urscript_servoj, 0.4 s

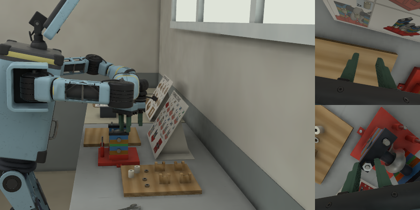R joints 100 29 -92 111 87 -89 -139, 398 -92 164, 0 -1 -100, -64 76 -1, 28. L joints 105 33 -111 78 -83 71 36, 546 226 100, 1 0 -100, -14 -99 0, 35. Torso joints 501. Base. Camera 70 -1742 648, 27 94 -22, 96 -27 3
servoj([1.7398, 0.5135, -1.6009, 1.9367, 1.5221, -1.5486, -2.4174]) # right
rq_move(189) # right
servoj([1.8337, 0.5714, -1.9434, 1.3700, -1.4517, 1.2448, 0.6286]) # left
rq_move(173) # left
set_torso([0.501])
set_base([0.000, 0.000, 0.0000])

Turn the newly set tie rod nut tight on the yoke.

servoj([1.7382, 0.5142, -1.5986, 1.9382, 1.5208, -1.5499, -2.4561]) # right
rq_move(238) # right
